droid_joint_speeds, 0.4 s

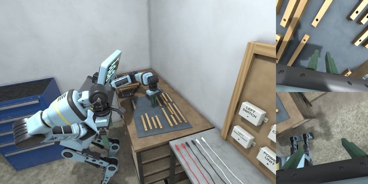R joints 66 138 1 110 144 -105 15, 272 -418 284, 0 0 -100, 0 -100 0, 110. L joints 134 25 -80 89 98 -103 5, 547 109 74, -1 0 -100, -87 -50 1, 21. Torso joints 272. Base. Camera 429 -890 759, -1 87 -50, 100 -4 -8

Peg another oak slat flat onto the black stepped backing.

[0.00, 0.00, -0.01, 0.01, 0.00, 0.01, 0.00, 0.00, 0.02, -0.77, -0.06, -1.10, -0.17, 0.03, -1.01, 0.81, 0.003, 0.000, 0.000, 0.000]
